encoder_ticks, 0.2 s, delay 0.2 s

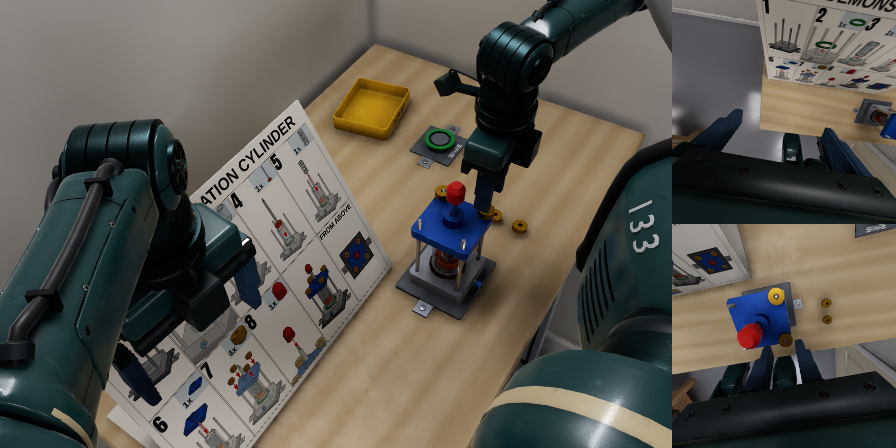R joints 81 50 -88 131 83 -90 74, 331 -160 178, 1 1 -100, 12 -99 -1, 31. L joints -32 128 40 117 119 -77 47, 384 262 316, 0 0 -100, 0 -100 0, 110. Torso joints 494. Base. Camera 88 381 794, 46 -47 -76, -76 -64 -6
2975,2619,1047,3538,2988,1029,2885,31,1684,3506,2498,3382,3403,1173,2580,110,494,0,0,2048

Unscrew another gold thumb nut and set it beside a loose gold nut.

2950,2623,1002,3525,2934,1067,2784,31,1685,3507,2498,3382,3404,1172,2580,110,494,0,0,2048
